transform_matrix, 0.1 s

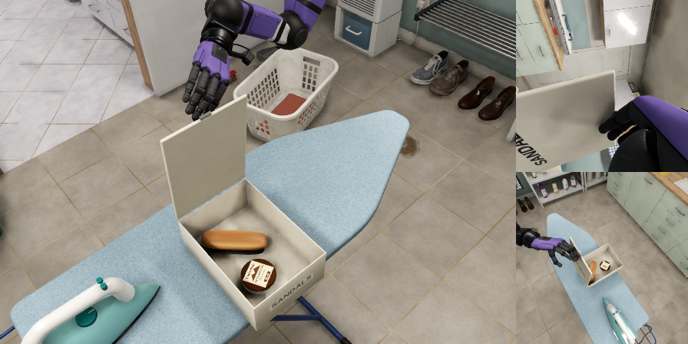R 652 179 1218, 78 8 -63, 27 86 44, 70, tips 15 5 122, 21 90 123, 4 90 123, -13 91 119, -28 91 104. Base. Camera 994 797 1805, -41 -53 -74, -75 66 -5
matrix: -0.573 0.266 0.775 0.652 0.505 0.859 0.078 0.179 -0.646 0.437 -0.627 1.218; gripper: 0.070; thumb: 0.015 0.005 0.122; index: 0.021 0.090 0.123; middle: 0.004 0.090 0.123; ring: -0.013 0.091 0.119; little: -0.028 0.091 0.104
base: 0.000 0.000 0.000

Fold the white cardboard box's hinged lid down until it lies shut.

matrix: -0.591 0.276 0.758 0.653 0.438 0.899 0.013 0.234 -0.678 0.340 -0.652 1.209; gripper: 0.071; thumb: 0.015 0.004 0.122; middle: 0.004 0.091 0.123
